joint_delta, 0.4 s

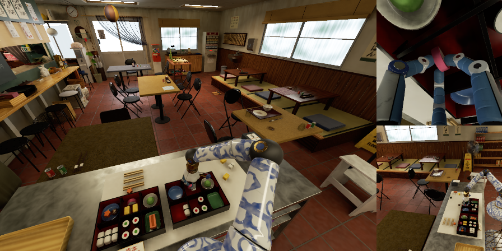R joints 54 60 62 112 -71 53 -73, 502 -59 845, 7 0 -100, -47 88 -3, 18, tips 0 -16 146, 15 9 147, -15 8 146. Torso joints 553. Base. Camera 24 122 1597, 79 -27 -55, -32 -95 0

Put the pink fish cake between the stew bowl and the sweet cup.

R499501499501497498503498t500500500i500499500m500500500 B500500500
